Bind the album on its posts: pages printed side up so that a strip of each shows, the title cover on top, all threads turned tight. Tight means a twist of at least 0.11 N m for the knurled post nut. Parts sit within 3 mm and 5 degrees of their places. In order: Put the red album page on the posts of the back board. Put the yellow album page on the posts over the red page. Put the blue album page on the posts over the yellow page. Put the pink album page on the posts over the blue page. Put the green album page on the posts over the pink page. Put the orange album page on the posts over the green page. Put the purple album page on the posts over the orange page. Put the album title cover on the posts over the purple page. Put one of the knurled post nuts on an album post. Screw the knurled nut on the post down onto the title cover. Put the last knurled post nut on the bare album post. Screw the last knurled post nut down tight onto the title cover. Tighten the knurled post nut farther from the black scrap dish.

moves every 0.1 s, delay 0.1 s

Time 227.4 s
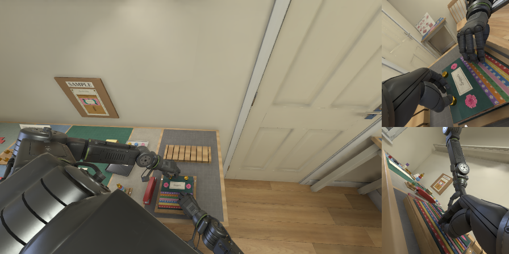C546 R487671308456576548449435556000t508534602i517538604m503542607r490551601l477540592e560624221 L476666335500600500401500489018t514473603i520442605m505442605r492467554l482466548e401575311 E533546

L495499500500510500500t498509501i500501500m500501500
L496502500500510500500t501494500m500501500
L498504500500507500500t501491500m500502500
L499506499t501490500i500501500
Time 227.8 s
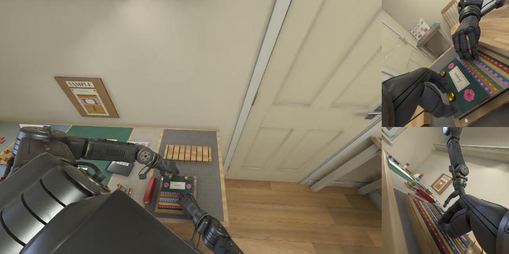C546 R487671308456576548449435557000t508534602i517538604m503541606r490551601l477540592e561624221 L474666335500600500400500499031t512487605i520443605m505442605r492467556l483467550e401574311 E533546

L500506499t501496500i500502500
L501505499t501488498i499506499m500505499r500500499l500500499
Lt500497500i500501500m500501500r499500500l499500500
Lt500499500i500499500m500499500
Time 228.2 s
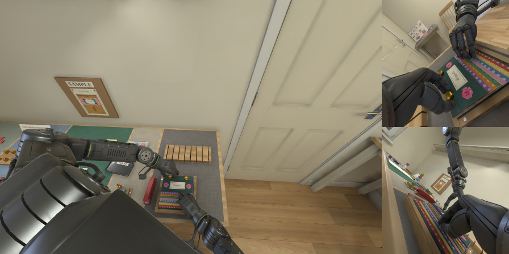C546 R487671308456576548449435557000t508534602i517538604m503541606r490551601l477540592e561624221 L474668335500600500400500501018t513477604i520446605m505446605r492467555l482467550e402576311 E533546

Ll500500501
Li500498500
Lr501500500
Lt500497500i500502500m500502500
L500500499500501500500t500495500i500505500m500504500
L500500500500503500500m500504500
